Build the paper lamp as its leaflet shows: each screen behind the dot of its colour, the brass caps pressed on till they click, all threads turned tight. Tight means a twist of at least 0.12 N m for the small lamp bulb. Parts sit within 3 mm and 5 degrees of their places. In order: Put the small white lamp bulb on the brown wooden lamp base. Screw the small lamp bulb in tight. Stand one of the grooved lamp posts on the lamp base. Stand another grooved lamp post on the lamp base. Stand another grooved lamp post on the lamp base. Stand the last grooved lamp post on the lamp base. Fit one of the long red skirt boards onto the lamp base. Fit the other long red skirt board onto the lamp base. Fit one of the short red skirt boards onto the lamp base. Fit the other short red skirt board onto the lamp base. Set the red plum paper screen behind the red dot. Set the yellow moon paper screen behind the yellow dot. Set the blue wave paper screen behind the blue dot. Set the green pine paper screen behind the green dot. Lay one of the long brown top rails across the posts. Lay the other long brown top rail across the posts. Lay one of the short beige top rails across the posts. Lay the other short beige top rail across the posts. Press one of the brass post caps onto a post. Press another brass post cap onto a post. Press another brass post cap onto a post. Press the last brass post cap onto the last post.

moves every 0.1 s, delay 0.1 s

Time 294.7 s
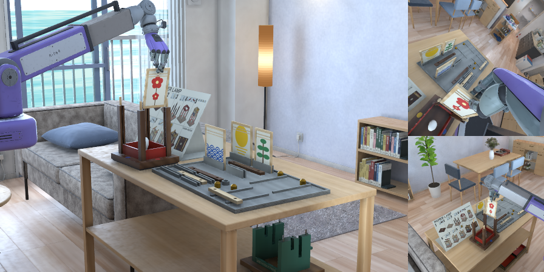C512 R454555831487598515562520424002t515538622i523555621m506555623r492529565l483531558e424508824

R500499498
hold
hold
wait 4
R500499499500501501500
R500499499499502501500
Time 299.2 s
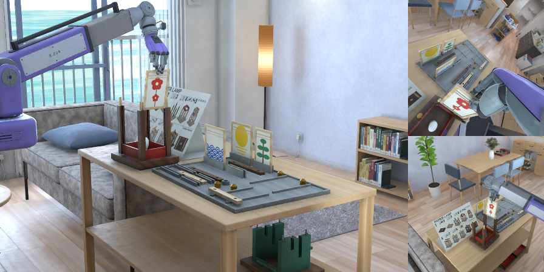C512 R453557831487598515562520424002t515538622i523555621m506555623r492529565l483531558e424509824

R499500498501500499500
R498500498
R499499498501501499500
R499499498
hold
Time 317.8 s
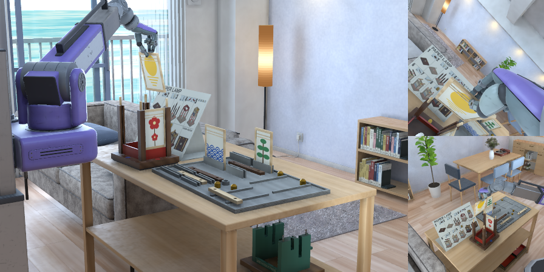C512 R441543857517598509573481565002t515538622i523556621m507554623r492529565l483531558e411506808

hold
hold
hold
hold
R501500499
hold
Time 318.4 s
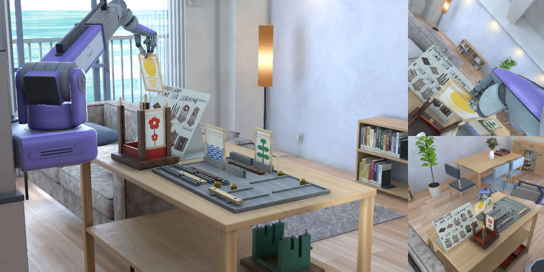C512 R441543857517598509573482566002t515538622i523556621m507554623r492529565l483531558e411506808

hold
hold
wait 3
R501506498
R501513498500499499500
R501520498
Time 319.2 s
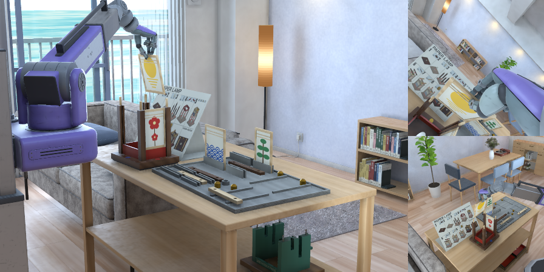C512 R441545857517598509573482566002t515538622i523556621m507554623r492529565l483531558e411507808

R501521498
R500520498t500507498m499496499
R500515499
R500508499
hold
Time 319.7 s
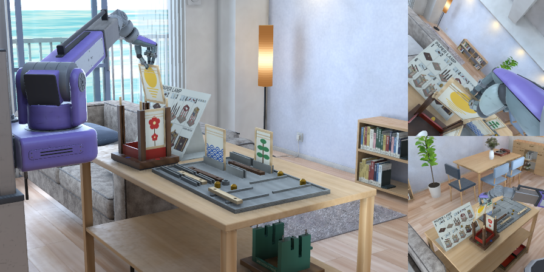C512 R442554857518598509573481566002t515538622i523556621m506555623r492529565l483531558e411515807

hold
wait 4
R500499499499501499500
R500499500499501498500
R499499500
hold
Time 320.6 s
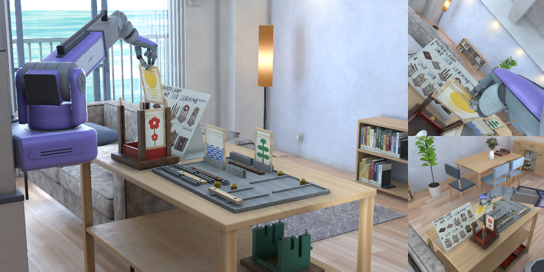C512 R442555857519598508573481566002t515538622i523556621m506555623r492529565l483531558e411516808

hold
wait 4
R502500498
hold
R502500498
R501500498
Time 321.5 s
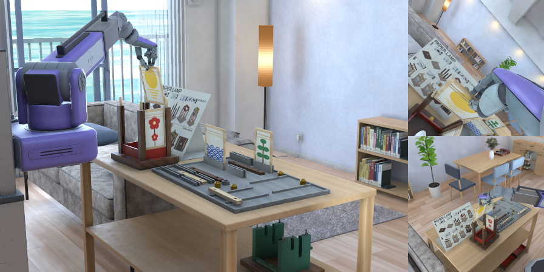C512 R442555857519598508573480566002t515538622i523556621m506555623r492529565l483531558e411517808

hold
R500500499
R500500499
hold
R499499498
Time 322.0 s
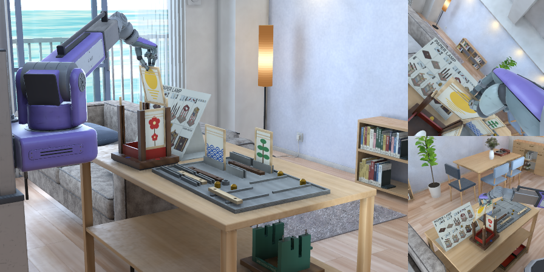C512 R442556857519598508573480566002t515538622i523556621m506555623r492529565l483531558e411517808

R499499497t499507498i500498500m500495498
R499500497
hold
R500500499
hold
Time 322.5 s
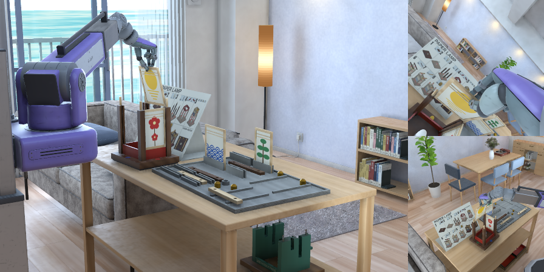C512 R442556857519598508573480566002t514538622i524556621m507555623r492529565l483531558e410518807

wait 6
R499499500
hold
R499499500
hold
Rt501507497m499495497
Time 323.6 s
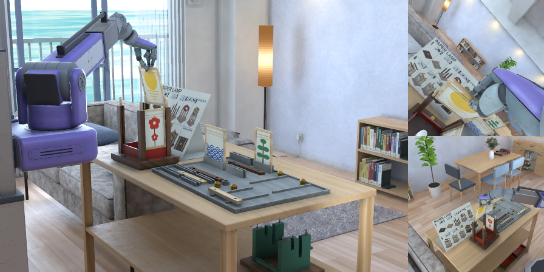C512 R441556857519598508573480566002t514538622i524556621m507555623r492529565l483531558e410518808

R501500498501500501500
hold
hold
R500499498500501500500
R499499498500502500500
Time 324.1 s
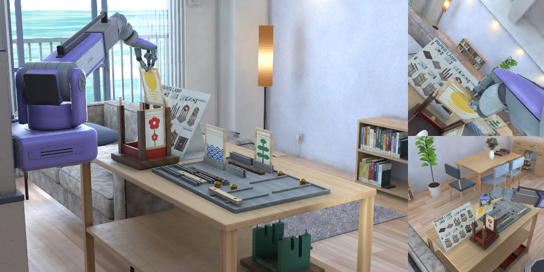C512 R441556857518598509573481566002t515538622i524556621m506554623r492529565l483531558e411518807

R500499498
R500499498501501500500
R501499497501500501500
hold
R501499498
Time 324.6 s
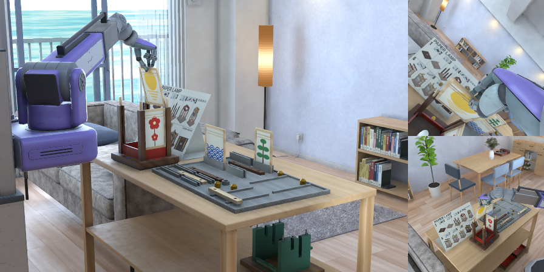C512 R441556857518598509574481564002t515538622i524556621m506554623r492529565l483531558e410518807

hold
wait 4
R500498501499499499500
R499498502498498498500
R499498502
hold
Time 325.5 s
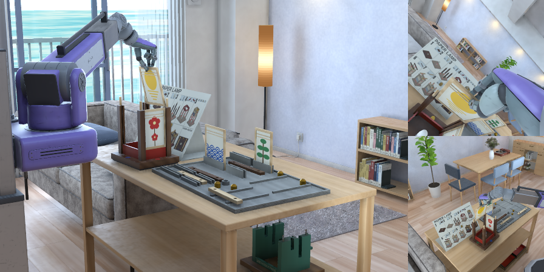C512 R441556857519598508573481566002t515538622i524556621m506554623r492529565l483531558e410518808

hold
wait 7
R500495499t500507497i499497499m500496498
R500492499
R500493499
R500496498
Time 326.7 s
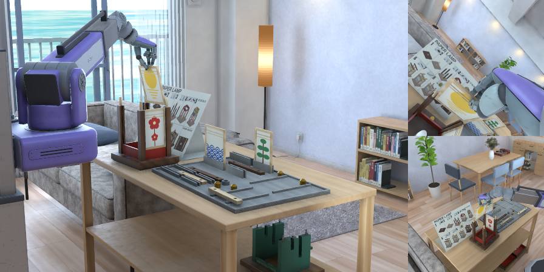C512 R441554858519598508573481566002t514538622i523556621m506554623r492529565l483531558e410517808

hold
hold
R500499499
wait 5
R501500498502500499500
R501501498503499499500
R501501498503499499500
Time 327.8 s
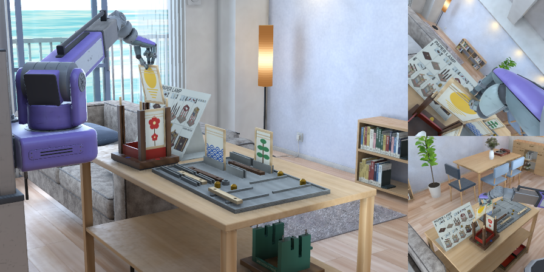C512 R441554858520598509573479566002t514538621i523556621m506554623r492529565l483531558e410516808

hold
hold
hold
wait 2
Rt500506498
hold
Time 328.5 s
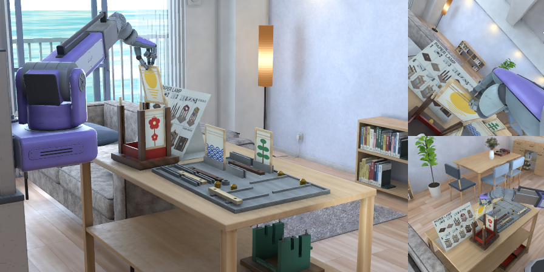C512 R441555858520597511572478566002t514538621i523556621m506554623r492529565l483531558e410518806

hold
hold
R501500500
hold
R501501499
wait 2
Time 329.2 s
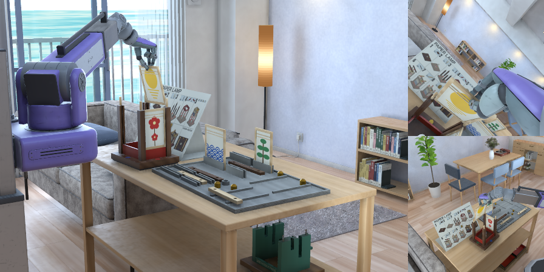C512 R442555858520597511572478566002t514538622i523556621m506554623r492529565l483531558e410518807

R499499498
R498499498
hold
R499500498
hold
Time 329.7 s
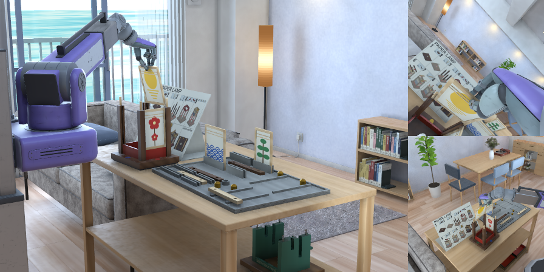C512 R441555858520597511572478566002t514538622i523556621m506554623r492529565l483531558e410518806

R501500499
hold
hold
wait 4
R500500499
R500500499501500501500
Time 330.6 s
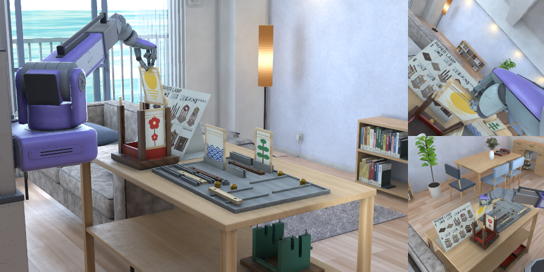C512 R441556858520597511572478566002t514538622i523556621m506554623r492529565l483531558e410518806

R501500498
R502500497502499501500
hold
R501499498501500501500
R500499498500501501500
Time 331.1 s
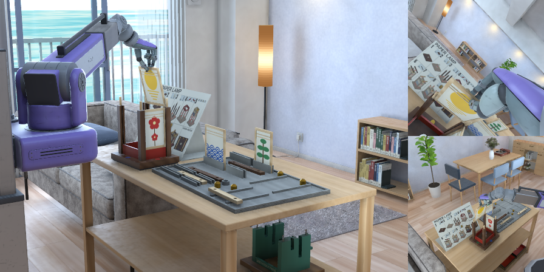C512 R442556857519597513572477566002t514538622i523556621m506554623r492529565l483531558e411519805

R499499498500502500500
hold
R500499498501501500500
R501500498501500501500
hold
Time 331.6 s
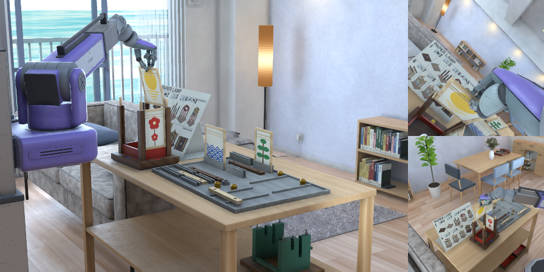C512 R441556857519597513573477564002t514538622i523556621m506554623r492529565l483531558e410519805

R501499498
hold
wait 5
R502499500500500501500
R504499502499500502500
R505499503498500503500
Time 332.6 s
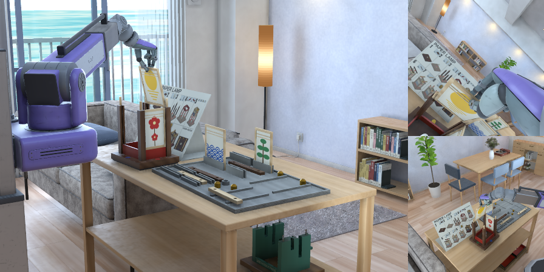C512 R442557857518598513573478565002t514538622i523556621m506554623r492529565l483531558e411519805

R505499503497500504500
R505499502497500504500
R506499503497500504500
R506499503497500504500
R506499503497500504500
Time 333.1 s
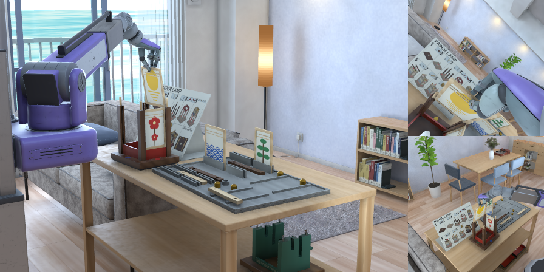C512 R444557859512599509574485565002t514538622i523556621m506554623r492529565l483531558e415517809

R506499503498500504500
R506500503498500504500
R506500503497500503500
R505501502497500503500
R504503502498500503500
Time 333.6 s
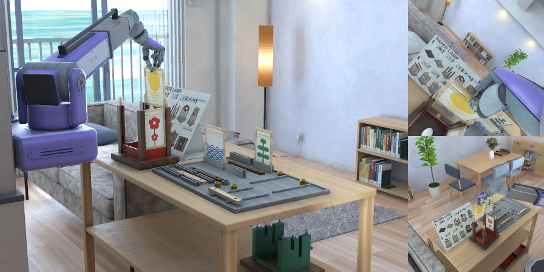C512 R447557861505600504575493566002t514538622i523556621m506554623r492529565l483531558e420515813

R504506501499500503500
R502511500
R501517499
R500523499
R500528499
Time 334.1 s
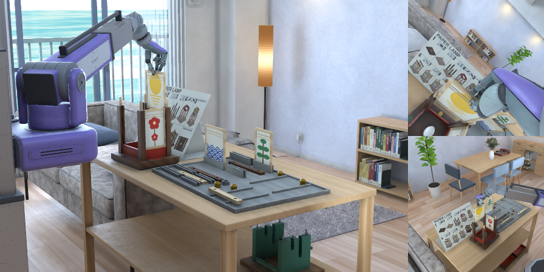C512 R448562862502600502575497566002t514538622i523556621m506554623r492529565l483531558e423518815

R500532498
R500538498
R501539498500499500500
R501540498
R500538498
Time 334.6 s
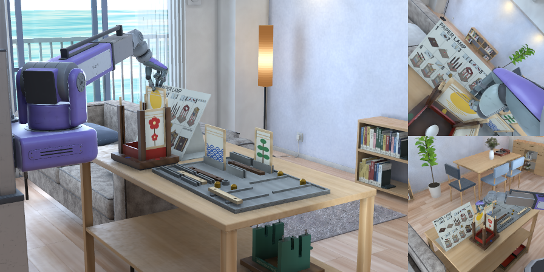C512 R448579862502600502575497566002t514538622i523556621m506554623r492529565l483531558e423532815

R499535498
R499526498
R500518498
R500508498
hold
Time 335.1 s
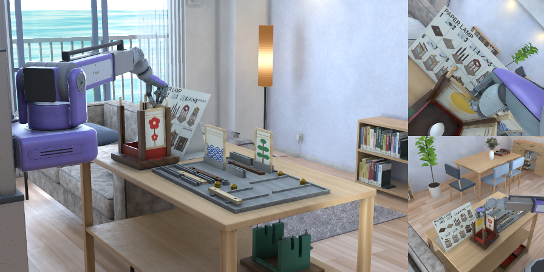C512 R448595861502600501574497567002t514538622i523556621m506554623r492529565l483531558e423546814

R500499499
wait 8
Rt500503499i500498499m500498499r500500499l500500501
Rt499500500i500499500m500499500r500499500l499500500
Rt500499500i500501500m500501500r499500500l501500500
Rr500501500l501500500
Rt500499500i500501501m500502500r500501500
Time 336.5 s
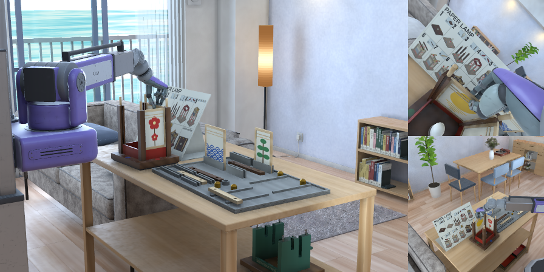C512 R448596861502600501575498567005t514536622i524557622m506555623r492529566l483531558e423546814

Rt500499500i500502500
Rt500495500i500505501m500505500l500500501
Rt501496500i500506501m500507500r500500503l500501504
Ri500504501r499502505l500500508
Rr499501509
Ri500501500l500501507
Rr500500505l500501506
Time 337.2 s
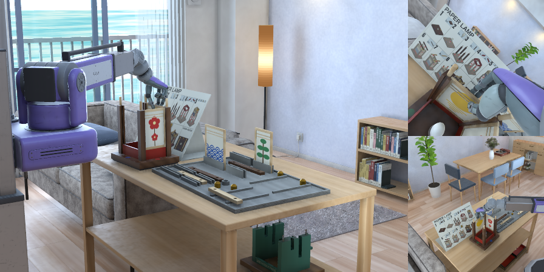C512 R448596861502600501575497567016t515532622i524563623m506563623r492531572l482531564e423546814

hold
Rr500500502
Rl500501502
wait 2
R504487497t500498500i500502500m500502500
R509474494500501500500
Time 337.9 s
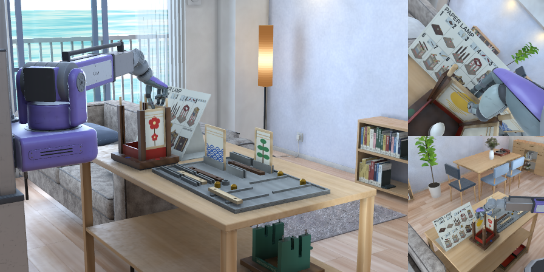C512 R448596861502600501575497567017t515532622i524563623m506563623r491531578l482532570e423546814

R516466489t500499500
R522466485500501500500
R530470480499502500500
R536476477499502501500
R541488474500502501500
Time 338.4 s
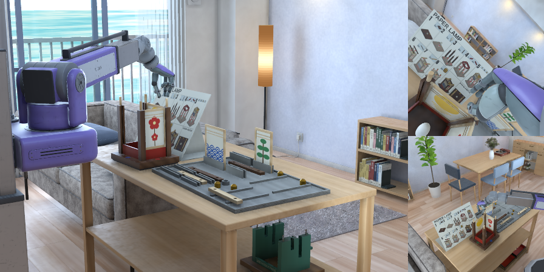C512 R457582856502600501576498565020t515530622i524565623m506565623r491531578l482532570e430534810

R544498472500503500500
R545509471500503500500
R545516471499503500500
R545520472500502500500
R545522472500503500500
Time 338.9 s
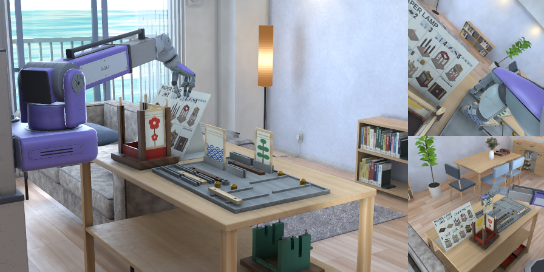C512 R478582843501600501578499562020t515530622i524565623m506565623r491531578l482532570e447535800

R544523472500503500500
R543523472
R539523474500502500500
R534522477500502500500
R526523483
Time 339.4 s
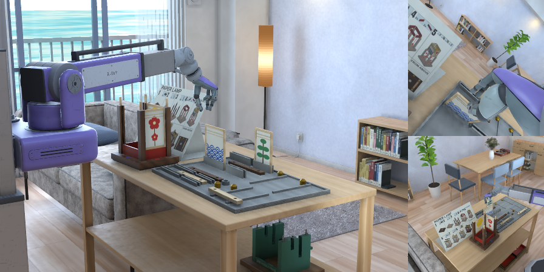C512 R499594831500600500581500559020t515530622i524565623m506565623r491531578l482532570e465544790

R518521488500502499500
R509514493
R503505496
R500500498500500500500
hold
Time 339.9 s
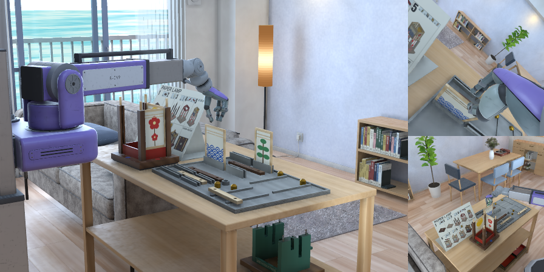C512 R508602826500600500582500557020t515530622i524565623m506565623r491531578l482532570e472552786

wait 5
R500507499
R500516499
R499522499
R499520499
R500512499
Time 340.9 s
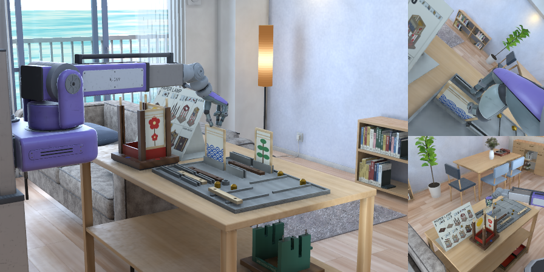C512 R507608826500600500582500557020t515530622i524565623m506565623r491531578l482532570e472556787

hold
hold
Rt500502500i500496499m500498500
Rt500505500i500493499m500495500
Rm500495500
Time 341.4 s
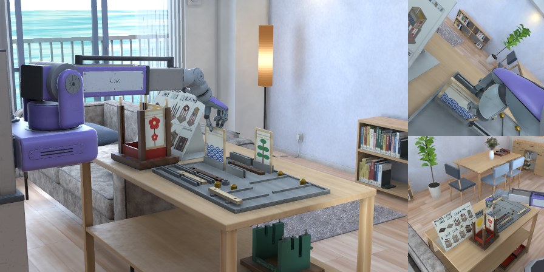C512 R507611826500600500582500557017t515531622i524563623m506564623r491531578l482532570e472559787

Rt500504500i500498500m500495500
Rt500504500i500498499m500495500
Ri500496499m500495500
Rt500504500i500498500m500495500
Rt500504500i500502501m500495500
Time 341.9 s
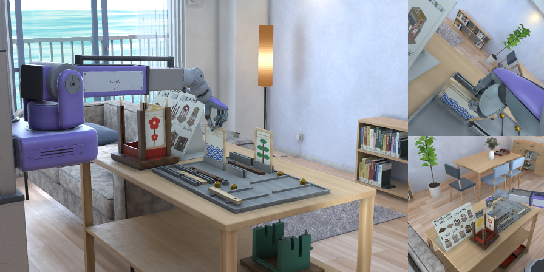C512 R507611826500600500582500557005t515537622i524557622m506556623r491531578l482532570e472559787

Rt500503499i500505501m500499499
Rt501507497i499502501m500497498r500500497l501500498
Rt501511495i499498499m499494496r500499496l502499496
Rr500499496
Rt501510496i500496499m499491496r500499496l502499496
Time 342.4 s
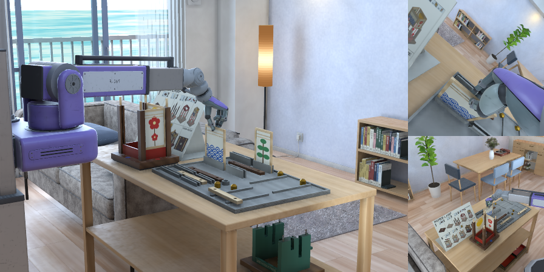C512 R507611826500600500582500557002t515540621i523558622m506556623r492531576l483532567e472559787

Rr500499496l501499496
Rr500499496l501499496
Rr500499496l501499496
Rr500499496l501500496
Rr500499496
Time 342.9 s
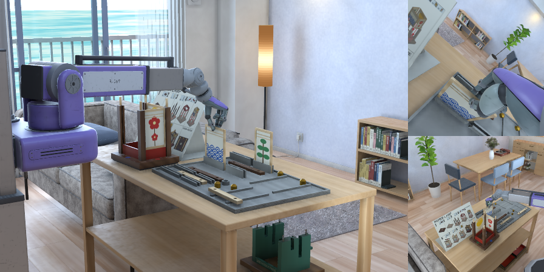C512 R507611826500600500582500557002t515540621i523558622m506556623r492529571l484530561e472559787

R499493499t501509497i499499500m500493497r500499496l500500498
R499482499t501508497r500500496l500500498
R497471500t501507497r500500496
R494465500t501507498l500501499
R489461502499499501500i501500500
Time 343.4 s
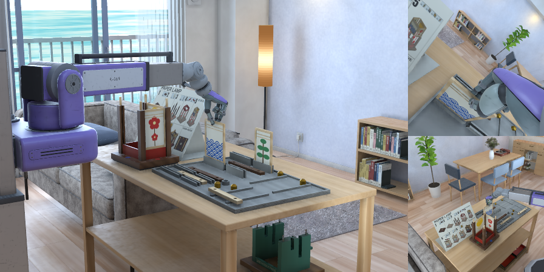C512 R507604826500600500582500557002t515539621i523558622m507556623r492528566l483530557e471554787

R485458503t500507498m499494498r500501498l500501501
R480454505499499501500i500499500m499495498
R477450505499499501500
R475448506499499502500
R474447506499499502500t499506498l501500502
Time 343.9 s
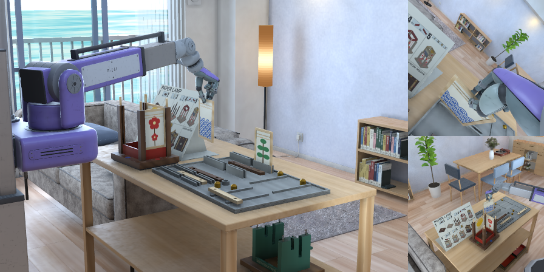C512 R498582829499600498581502559002t516539622i523559622m506555623r492529565l483531557e465536789

R474447507499499502500
R474446507498499502500
R473447507
R473448507499499502500
R470451508499499502500
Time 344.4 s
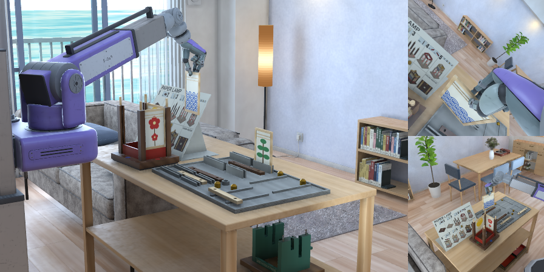C512 R485556832496600496580505559003t516539622i523559622m506555623r492529565l483531558e456514793

R468457509498498502500
R462467510498498502500
R456477512498498503500
R450486514498498503500
R447493515497498503500
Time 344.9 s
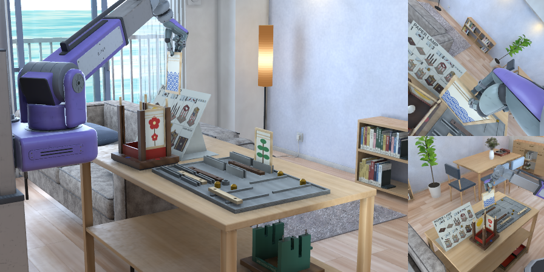C512 R466540838493600493578510561003t516539622i523559622m506555623r492529565l483531558e443497798

R445497515497498503500t498506498r499500499
R445498516497498504500
R448500515498498504500
R452503513498498503500
R462507510498498502500
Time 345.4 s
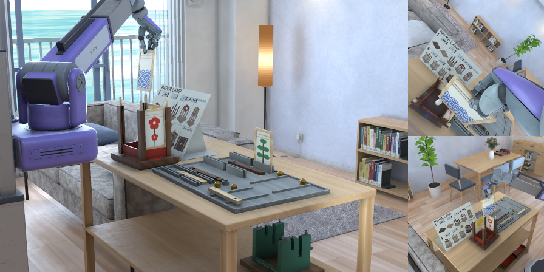C512 R439539846489599488576516563003t515539622i523559622m506555623r492529565l483531558e423494807

R472512507498499502500
R483512504
R493507501
hold
hold
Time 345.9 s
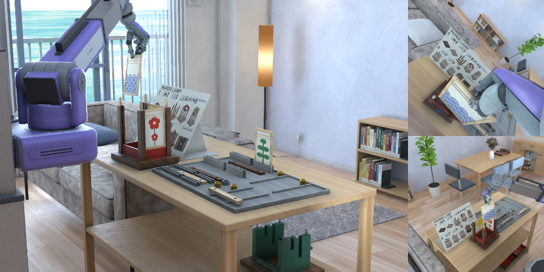C512 R429544848487598486575519564003t515539622i523559622m506555623r492529565l483531558e413498811

hold
hold
hold
R500499499501497501500
R500500499501494502500
R501501498502492502500
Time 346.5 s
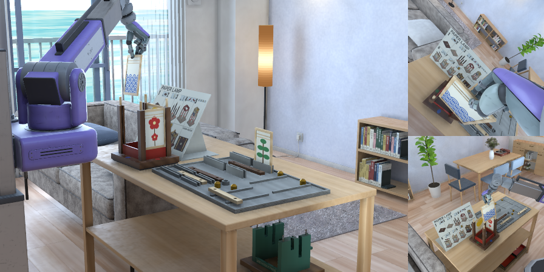C512 R429544848487598486574519565003t515539622i523559622m506555623r492529565l483531558e414498811

R501502498502492502500
R501502498502492502500
R501501498501494502500
hold
hold
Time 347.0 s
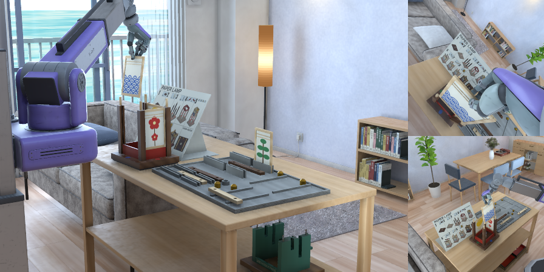C512 R429545848485598487564520574003t515539622i523559622m506555623r492529565l483531558e417499808

hold
R500499499500499500500
hold
hold
hold
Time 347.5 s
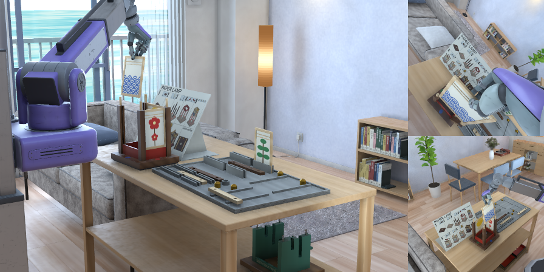C512 R429545848485598486563520575003t515539622i523559622m506555623r492529565l483531558e417499808

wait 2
R500509498
R499519498501500500500
R500524498
R500521499
R500513499
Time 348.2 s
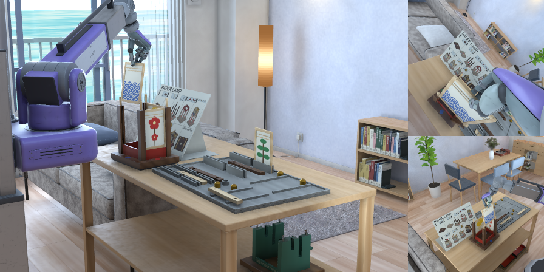C512 R429552848485598487563520575003t515539622i523559622m506555623r492529565l483531558e417504808

hold
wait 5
R500499498
R500500498
R500501498
R500501498
